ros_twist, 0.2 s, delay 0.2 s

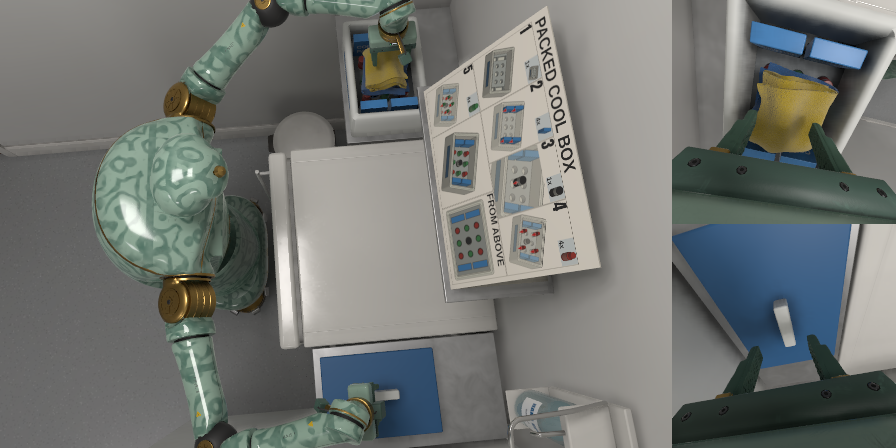R 551 -492 115, 34 0 -94, -4 100 -1, 60. L 644 356 167, 6 0 -100, -100 -3 -6, 69. Base. Camera 470 -306 1277, 1 21 -98, 100 -5 0

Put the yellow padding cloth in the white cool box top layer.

right_twist: {linear: {x: 0.000, y: 0.000, z: 0.000}, angular: {x: 0.00, y: 0.00, z: 0.00}}
right_gripper: {position: 0.060}
left_twist: {linear: {x: -0.001, y: 0.000, z: 0.005}, angular: {x: 0.00, y: 0.00, z: 0.00}}
left_gripper: {position: 0.069}
cmd_vel: {linear: {x: 0.000, y: 0.000}, angular: {z: 0.00}}
